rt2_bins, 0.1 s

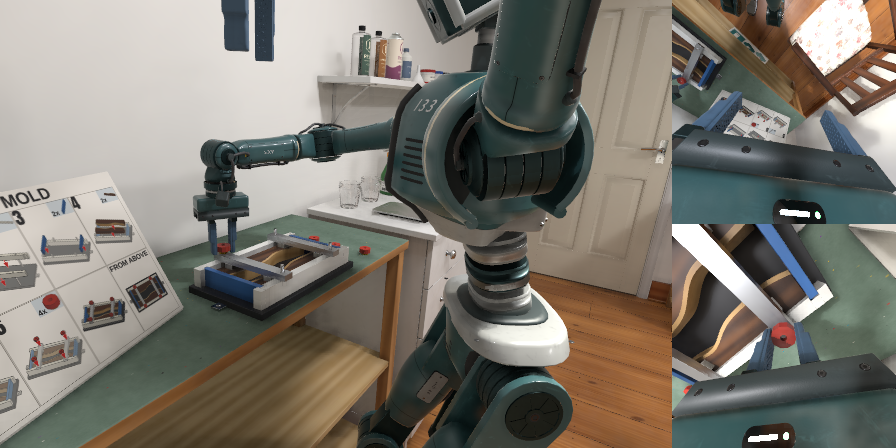R 504 -185 924, 0 0 -100, 84 54 0, 29. L 331 251 1309, 0 0 -100, 0 100 0, 110. Base. Camera 223 721 1262, 3 -96 -28, -100 -4 4

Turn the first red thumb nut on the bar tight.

0 129 128 128 128 128 85 210 128 128 128 128 128 128 0 128 128 128
